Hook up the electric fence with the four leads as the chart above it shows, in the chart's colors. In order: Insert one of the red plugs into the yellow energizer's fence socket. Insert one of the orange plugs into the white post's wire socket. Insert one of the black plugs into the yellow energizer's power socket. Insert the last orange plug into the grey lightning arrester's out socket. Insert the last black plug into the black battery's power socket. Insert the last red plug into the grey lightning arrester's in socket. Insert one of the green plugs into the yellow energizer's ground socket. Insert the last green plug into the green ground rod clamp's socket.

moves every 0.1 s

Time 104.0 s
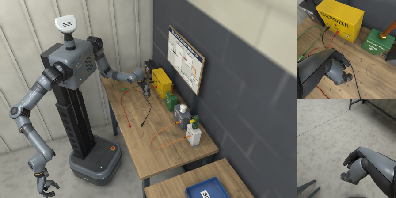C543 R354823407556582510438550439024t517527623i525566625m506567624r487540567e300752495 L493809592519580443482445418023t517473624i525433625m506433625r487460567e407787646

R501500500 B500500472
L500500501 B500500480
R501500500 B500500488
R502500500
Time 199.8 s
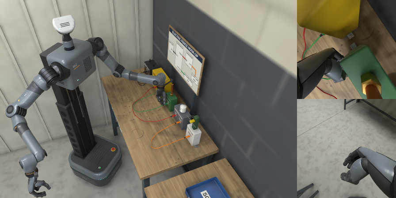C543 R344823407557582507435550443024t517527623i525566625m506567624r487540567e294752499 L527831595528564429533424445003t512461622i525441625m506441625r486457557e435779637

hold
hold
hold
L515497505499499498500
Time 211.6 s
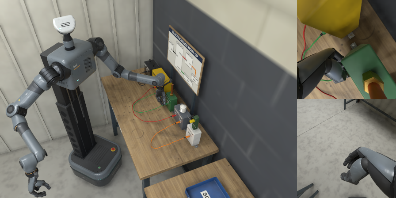C543 R344823407557582507435550443024t517527623i525566625m506567624r487540567e294753499 L526831594530564429533424444004t513464623i524443625m506445625r486457557e433780637

hold
hold
L511498504
L512498504
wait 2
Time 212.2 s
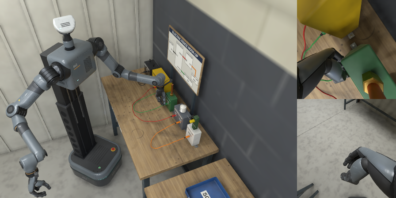C543 R344823407557582507435550443024t517527623i525566625m506567624r487540567e294753499 L526831594529564429533424444004t513464623i524443625m506445625r486457557e434780637

hold
hold
L512498504501501495500
L511499505502503493500
L511499504502500493500
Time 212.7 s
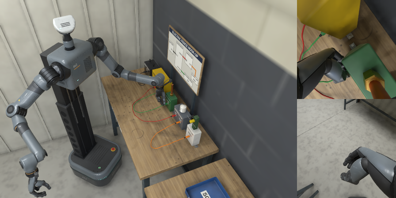C543 R344823407557582507435550443024t517527623i525566625m506567624r487540567e294753499 L526831595530564429528423442004t513464623i524443625m506445625r486457557e433780638

L512498502502495495500
L512497502500492500500
L513497502498492504500
L513497502497496504500
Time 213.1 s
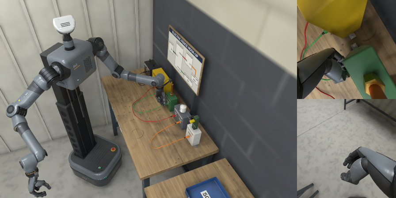C543 R344823407557582507435550443024t517527623i525566625m506567624r487540567e294753499 L526831594533565432536424446004t512464622i524443625m506444625r486457557e432780636

L513496503497501503500
R502499501 L513496503498503501500
L512497504500504498500
L512497504501505495500
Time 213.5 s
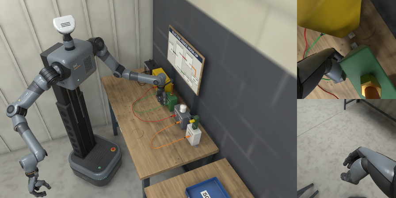C543 R344823407557582507435550443024t517527623i525566625m506567624r487540567e294752499 L527831594527564429535424445004t512464622i524443625m506444625r486457557e435779636

L511498504501505494500e502499508
L511498504501501495500
L511497503501496496500
R503499500
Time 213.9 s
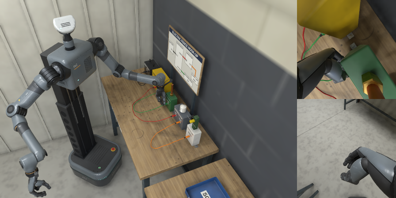C543 R344823407557582507435550443024t517527623i525566625m506567624r487540567e294753499 L526831595529564429532424444004t512464622i524443625m506444625r486457557e434780638

hold
L512497503500499498500
hold
hold
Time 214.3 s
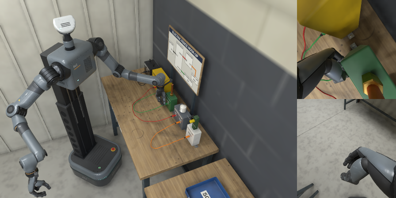C543 R344823407557582507435550443024t517527623i525566625m506567624r487540567e294753499 L526831595529564429533424444004t512464622i524443625m506444625r486457557e434780638

L514497504501500496500
L516498505502502494500
hold
hold
